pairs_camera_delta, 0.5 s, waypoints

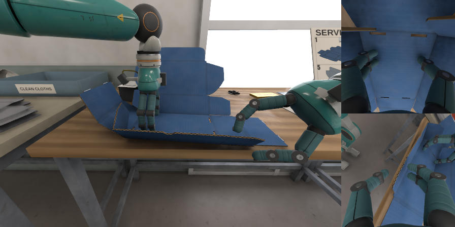R 152 50 248, -76 55 35, -41 -82 40, 40, tips 0 -29 145, 12 28 146, -12 28 146. L -53 16 387, 0 90 43, 11 -43 90, 87, tips 0 52 145, 12 -52 146, -12 -52 146. Base. Head -1 26. Camera 201, 0 -90 -44

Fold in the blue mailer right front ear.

R: position x=-2 y=-18 z=+23 rotation rx=+7.2 ry=-4.2 rz=-8.4 grip=-1 thumb thumb_x=+0 thumb_y=+0 thumb_z=+0 index index_x=+0 index_y=+0 index_z=+0 middle middle_x=+0 middle_y=+0 middle_z=+0 | L: position x=+0 y=+12 z=+5 rotation rx=+0.3 ry=-0.2 rz=+0.1 grip=-1 thumb thumb_x=+0 thumb_y=+0 thumb_z=+0 index index_x=+0 index_y=+1 index_z=+1 middle middle_x=+0 middle_y=+2 middle_z=+1 | base forward=+0 left=+0 turn_left=+0.0
